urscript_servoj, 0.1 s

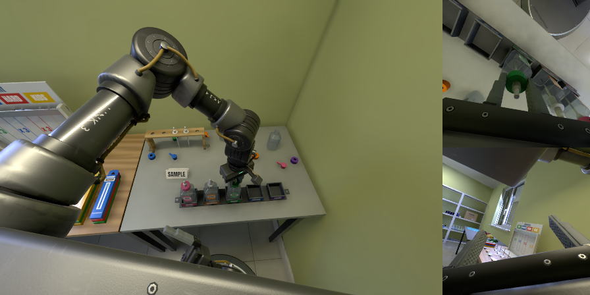R joints -20 3 -49 112 -37 18 -41, 155 172 263, 14 85 50, 78 -41 47, 110. L joints 101 -7 -127 101 -52 4 -129, 437 7 132, 0 1 -100, -59 81 1, 33. Torso joints 804. Base. Head 9 51. Camera 126 12 715, 63 10 -77, 15 -99 0
servoj([-0.3481, 0.0475, -0.8582, 1.9483, -0.6385, 0.3062, -0.7137]) # right
rq_move(0) # right
servoj([1.7571, -0.1164, -2.2082, 1.7548, -0.8990, 0.0766, -2.2493]) # left
rq_move(178) # left
set_torso([0.804])
set_base([0.000, 0.000, 0.0000])
set_head([0.1543, 0.8822])

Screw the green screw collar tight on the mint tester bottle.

servoj([1.7566, -0.1165, -2.2085, 1.7536, -0.8989, 0.0771, -2.2502]) # left
rq_move(143) # left
set_base([0.000, 0.000, 0.0002])
